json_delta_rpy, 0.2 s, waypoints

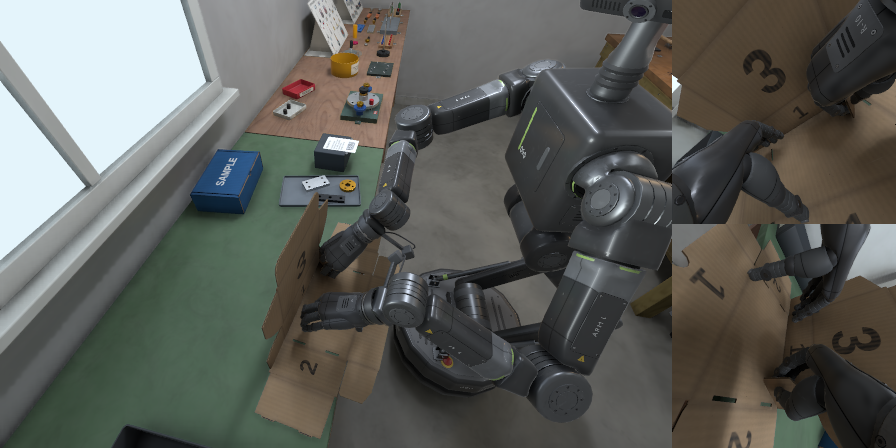R 526 190 832, 44 -24 -87, 54 84 3, 0, tips 18 41 121, 29 54 124, 8 52 122, -10 43 56, -22 41 51. L 498 337 842, 14 -2 -99, -98 11 -14, 96, tips 15 12 123, 21 -104 125, 4 -106 125, -13 -107 122, -27 -101 104. Base. Camera 457 626 1489, 8 -66 -74, -99 -12 0

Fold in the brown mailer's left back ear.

{"right": {"position": {"x": -2.2, "y": -3.7, "z": -16.0}, "rotation": {"roll": -0.6, "pitch": 1.4, "yaw": 0.3}, "thumb": {"thumb_x": 2.3, "thumb_y": 32.0, "thumb_z": -17.8}, "index": {"index_x": -9.5, "index_y": -15.0, "index_z": -8.1}, "middle": {"middle_x": -4.0, "middle_y": -12.9, "middle_z": -7.0}, "ring": {"ring_x": -0.1, "ring_y": 0.3, "ring_z": -0.2}, "little": {"little_x": 0.4, "little_y": 0.0, "little_z": 0.0}}, "left": {"position": {"x": 0.8, "y": 0.0, "z": -0.6}, "rotation": {"roll": 0.1, "pitch": 0.1, "yaw": 0.0}, "thumb": {"thumb_x": 0.2, "thumb_y": 0.1, "thumb_z": 0.2}, "index": {"index_x": 0.0, "index_y": -1.5, "index_z": -0.2}, "middle": {"middle_x": 0.0, "middle_y": -0.2, "middle_z": 0.0}, "ring": {"ring_x": 0.1, "ring_y": 0.0, "ring_z": 0.0}, "little": {"little_x": -0.6, "little_y": -2.8, "little_z": -1.8}}, "base": {"forward": -0.2, "left": 0.1, "turn_left": 0.0}}
